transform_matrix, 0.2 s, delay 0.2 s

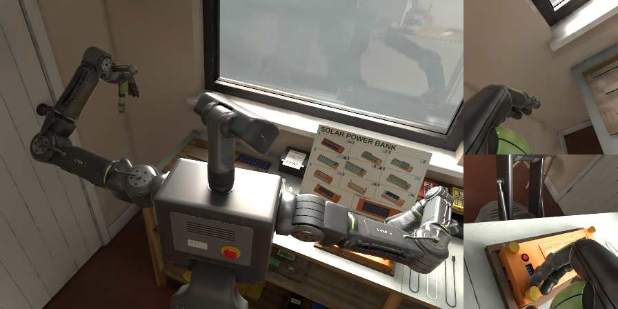R 290 -546 45, -1 1 -100, -45 89 1, 19, tips 15 30 124, 24 64 126, 6 64 125, -10 40 66, -21 38 59. L 401 445 395, 0 0 -100, -100 0 0, 96, tips 15 12 123, 21 -106 124, 4 -106 125, -13 -107 122, -28 -104 102. Base. Camera -556 -154 1006, 77 17 -62, 24 -97 3
right matrix: -0.895 -0.446 -0.007 0.290 -0.446 0.895 0.011 -0.546 0.002 0.013 -1.000 0.045; gripper: 0.019; thumb: 0.015 0.030 0.124; index: 0.024 0.064 0.126; middle: 0.006 0.064 0.125; ring: -0.010 0.040 0.066; little: -0.021 0.038 0.059
left matrix: 0.001 -1.000 -0.002 0.401 -1.000 -0.001 0.000 0.445 0.000 0.002 -1.000 0.395; gripper: 0.096; thumb: 0.015 0.012 0.123; index: 0.021 -0.106 0.124; middle: 0.004 -0.106 0.125; ring: -0.013 -0.107 0.122; little: -0.028 -0.104 0.102
base: 0.000 0.000 0.000

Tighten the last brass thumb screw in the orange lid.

right matrix: -0.902 -0.431 -0.014 0.284 -0.431 0.902 0.016 -0.548 0.006 0.021 -1.000 0.045; gripper: 0.011; thumb: 0.015 0.034 0.124; index: 0.024 0.060 0.125; middle: 0.006 0.060 0.125
left matrix: 0.000 -1.000 -0.001 0.401 -1.000 0.000 0.000 0.445 0.000 0.001 -1.000 0.395
